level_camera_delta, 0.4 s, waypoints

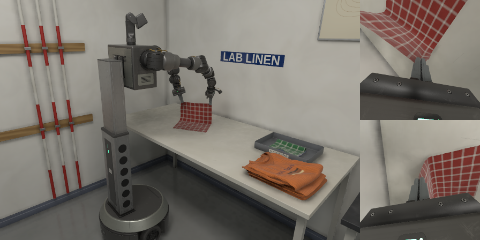R 266 551 2061, 4 97 26, -33 26 -91, 2. L 23 554 2143, 31 95 9, -95 31 6, 1. Base. Camera 736, 0 32 95, 100 -1 0

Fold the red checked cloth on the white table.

R499505495503500500498 L497505495511528506499 B500500500
